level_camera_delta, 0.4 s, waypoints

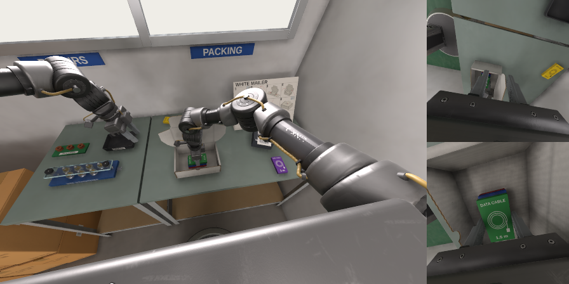R -87 666 402, 0 100 1, -16 -1 99, 55. L -338 469 401, 24 97 5, -16 -1 99, 40. Base. Head -10 52. Camera 715, 0 79 61, 100 0 0

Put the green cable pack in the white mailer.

R500503499500500500512 L518500513 B500500500
